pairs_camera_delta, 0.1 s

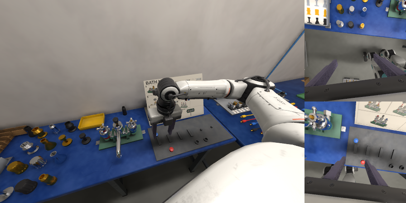R 49 157 500, -1 76 65, 96 -17 21, 68. L -436 229 131, 0 76 64, 87 -32 38, 128. Base. Head -30 40. Camera 571, 0 -77 -64

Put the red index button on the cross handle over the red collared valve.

R: position x=+35 y=+29 z=+3 rotation rx=-0.4 ry=+0.3 rz=-0.3 | L: position x=+0 y=+0 z=+0 rotation rx=+0.0 ry=-0.1 rz=+0.1 | head pan=+0.1 tilt=+0.0
